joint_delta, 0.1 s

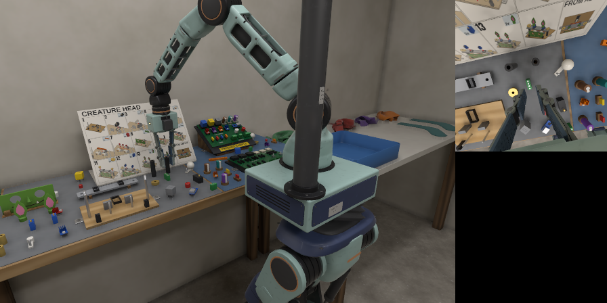R joints -35 37 -13 96 10 48 15, 498 227 81, 0 -1 -100, 5 -100 1, 26. Torso joints 393. Base. Camera -444 580 448, 79 -53 -33, -56 -82 -3

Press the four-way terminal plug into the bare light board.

R501526507492506477501500 B500500500
